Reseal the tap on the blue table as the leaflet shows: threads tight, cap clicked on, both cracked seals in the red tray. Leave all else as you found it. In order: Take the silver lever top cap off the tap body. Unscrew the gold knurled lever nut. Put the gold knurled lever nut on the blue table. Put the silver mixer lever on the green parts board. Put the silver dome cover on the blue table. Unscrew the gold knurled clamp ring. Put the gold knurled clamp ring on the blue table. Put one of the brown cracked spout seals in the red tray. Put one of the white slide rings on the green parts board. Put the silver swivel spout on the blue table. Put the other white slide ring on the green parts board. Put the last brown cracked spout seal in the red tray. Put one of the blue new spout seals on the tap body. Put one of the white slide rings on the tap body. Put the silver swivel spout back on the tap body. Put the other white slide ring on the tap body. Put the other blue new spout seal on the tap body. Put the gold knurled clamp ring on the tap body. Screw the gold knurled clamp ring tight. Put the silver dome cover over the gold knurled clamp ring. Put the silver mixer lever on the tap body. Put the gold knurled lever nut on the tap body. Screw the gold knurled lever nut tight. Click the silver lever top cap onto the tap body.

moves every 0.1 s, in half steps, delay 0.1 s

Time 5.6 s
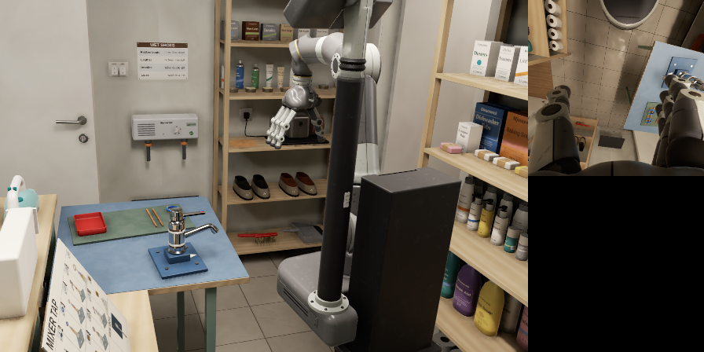C520 R530607650500600500411500455152t500408676i530590678m500590678r470590678e553536554

hold
B501500496
B504500487
B508500473
R502502503 B512500461
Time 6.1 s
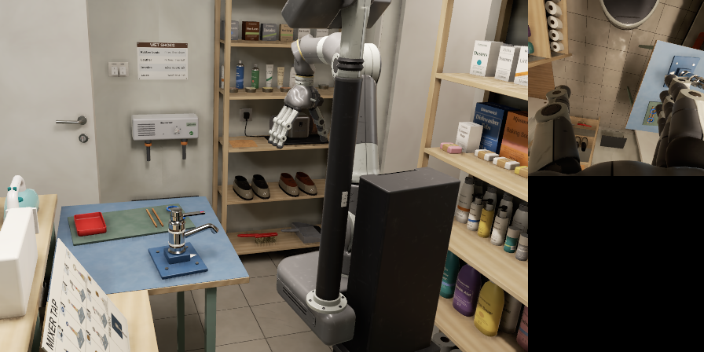C520 R533607652500600500409500457152t500408676i530590678m500590678r470590678e553536555

B515499450
R503500501 B518499440
B520499434
B521499430
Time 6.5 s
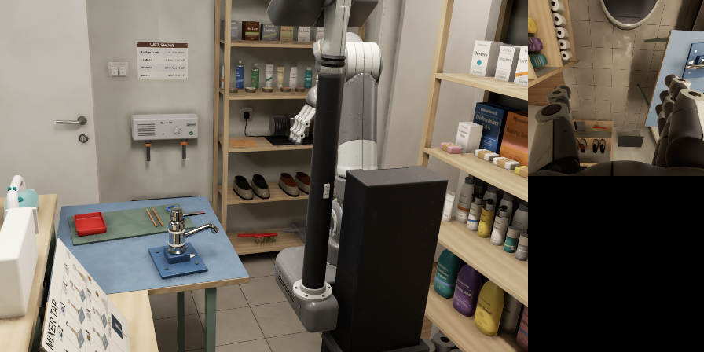C520 R553607663500600500404500473152t500408676i530590678m500590678r470590678e556536563

B522498427
B522498427
R503500501 B521499431
B519499437
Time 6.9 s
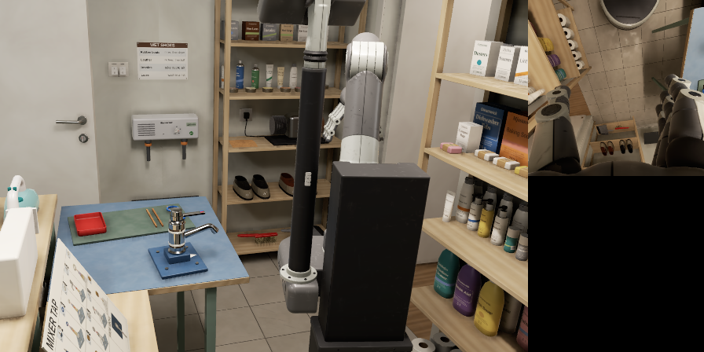C520 R583607672500600500400500495152t500408676i530590678m500590678r470590678e563536573

B517499443
B514499452
R497500499 B511499464
B507499477
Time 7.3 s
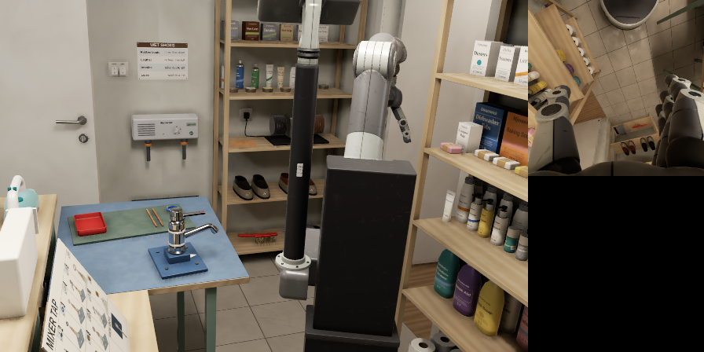C520 R605607673500600500401500512152t500408676i530590678m500590678r470590678e570536580

B503500490
R497498499 B505500499
B513500503
B523500505
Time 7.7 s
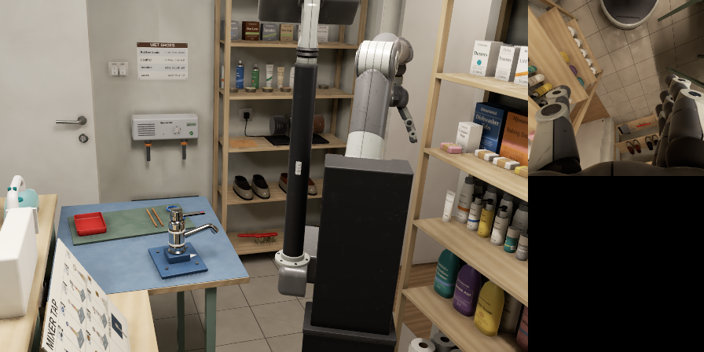C520 R608606674500600500401500515152t500408676i530590678m500590678r470590678e572536582

B533500508
B543500510
B551500512
B557500513
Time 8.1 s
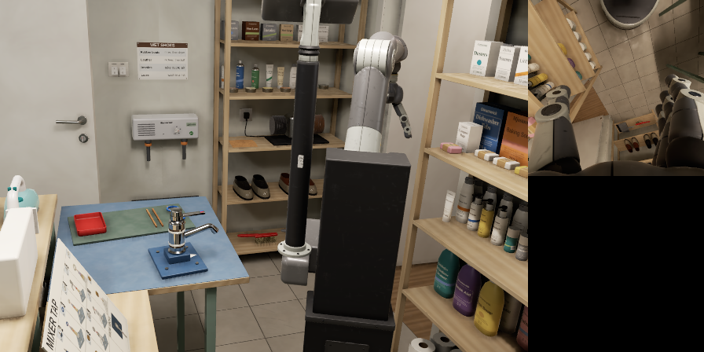C520 R608607692500600500401500513152t500408676i530590678m500590678r470590678e573536597

B561501514
B564501514
B565501512
B564501513
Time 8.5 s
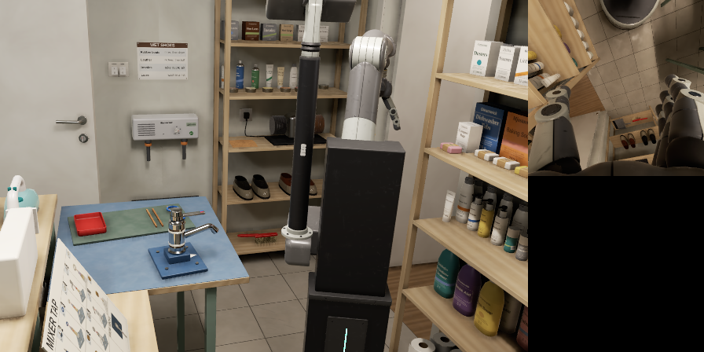C520 R605607721500600500400500508152t500408676i530590678m500590678r470590678e574536624

B561501513
B558500511
B552500509
B544500510
